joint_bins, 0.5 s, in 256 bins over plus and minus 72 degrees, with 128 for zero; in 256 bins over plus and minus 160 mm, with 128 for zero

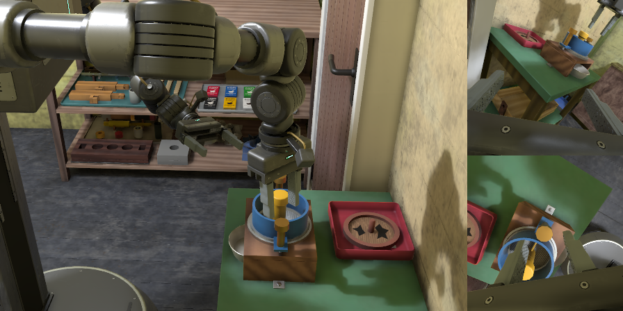R joints 99 25 -115 89 -71 3 23, 577 -242 176, 7 -8 -100, -76 -65 0, 50. L joints 3 43 -53 103 8 12 -137, 444 146 61, 67 -74 -9, -71 -67 22, 110. Torso joints 704. Camera 525 -1077 793, -3 85 -52, 100 4 0

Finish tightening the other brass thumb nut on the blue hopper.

134 129 126 153 128 109 117 181 128 128 128 128 128 128 128 255 128
